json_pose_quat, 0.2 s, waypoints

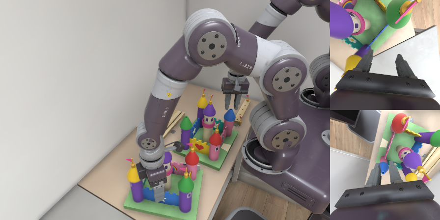R 316 -44 223, 0 1 -100, 71 70 1, 26. L 271 420 171, -1 -1 -100, -92 40 0, 64. Base. Camera -78 678 784, 60 -54 -59, -68 -73 -3
{"right": {"position": [0.316, -0.044, 0.223], "rotation": [0.001, -0.384, -0.923, -0.007], "gripper": 0.026}, "left": {"position": [0.271, 0.420, 0.171], "rotation": [0.005, 0.548, -0.836, 0.000], "gripper": 0.064}, "base": [0.000, 0.000, 0.000]}

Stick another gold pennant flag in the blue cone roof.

{"right": {"position": [0.325, -0.097, 0.209], "rotation": [-0.006, -0.314, -0.949, -0.001]}}
